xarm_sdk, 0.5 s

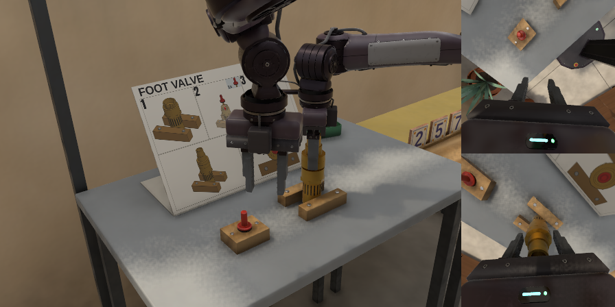R 401 -71 118, 0 0 -100, 34 -94 0, 62. L 382 191 189, 0 0 -100, -96 -27 0, 40. Base. Camera 92 746 552, 48 -76 -44, -86 -52 -5
right.set_servo_cartesian([400.9, -70.5, 117.9, -180.0, 0.1, 19.8])
right.set_gripper_position(479)
left.set_servo_cartesian([382.1, 191.0, 188.8, -179.9, 0.1, -74.4])
left.set_gripper_position(312)
base.move(0.0, 0.0, 0.0)

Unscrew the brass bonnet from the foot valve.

right.set_servo_cartesian([400.7, -70.6, 118.8, -179.9, 0.3, 9.6])
right.set_gripper_position(480)
